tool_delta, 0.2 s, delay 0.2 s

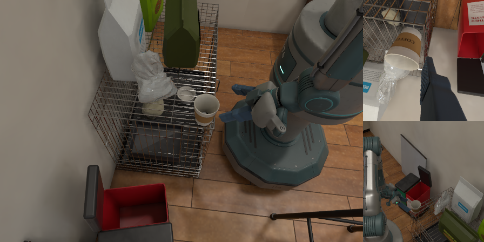R 149 557 362, -61 76 21, -32 0 -95, 90. Camera 1190, 3 85 52, 100 -4 0

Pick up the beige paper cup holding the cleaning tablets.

R498499554501497501500
